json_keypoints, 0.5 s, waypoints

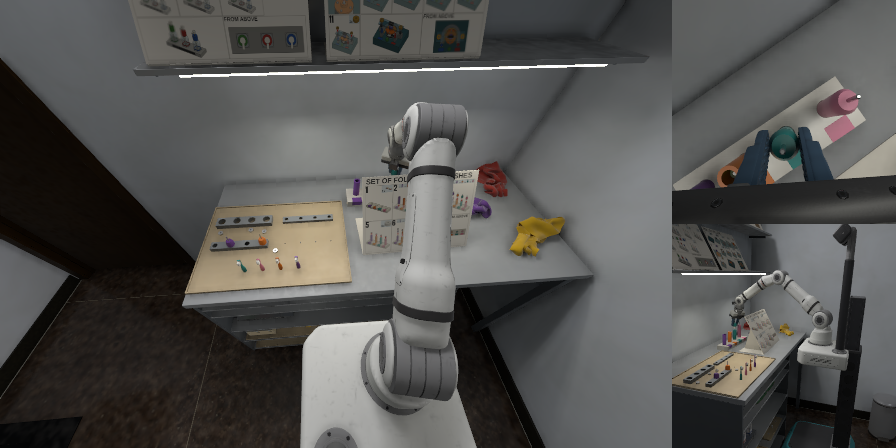R 770 -163 157, 34 -20 -92, -50 -87 1, 28. Base. Camera 0 145 759, 63 -4 -77, -7 -100 0
{"arm": {"points": [729.2, -138.8, 267.7, 781.5, -142.1, 157.2, 757.9, -183.4, 157.4]}, "base": [0.0, 0.0, 0.000]}

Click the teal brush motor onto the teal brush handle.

{"arm": {"points": [729.3, -137.8, 241.6, 774.7, -153.0, 131.1, 764.8, -170.4, 131.2]}}
